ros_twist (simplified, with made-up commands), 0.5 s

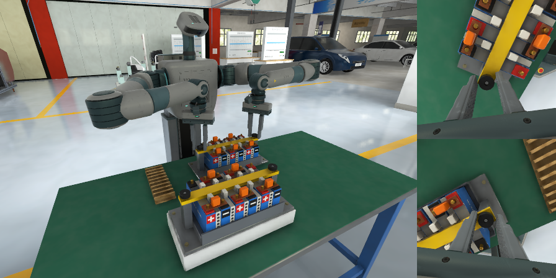R 377 -123 126, 0 0 -100, -66 -75 0, 37. L 408 170 127, 0 0 -100, -90 -45 0, 37. Base. Camera 1095 -490 538, -79 45 -42, 50 86 -2

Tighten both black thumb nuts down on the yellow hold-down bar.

right_twist: {linear: {x: 0.000, y: 0.001, z: -0.001}, angular: {x: 0.00, y: 0.00, z: 2.08}}
right_gripper: {position: 0.037}
left_twist: {linear: {x: 0.000, y: 0.000, z: 0.000}, angular: {x: 0.00, y: 0.00, z: 2.09}}
left_gripper: {position: 0.037}
cmd_vel: {linear: {x: 0.000, y: 0.000}, angular: {z: 0.000}}
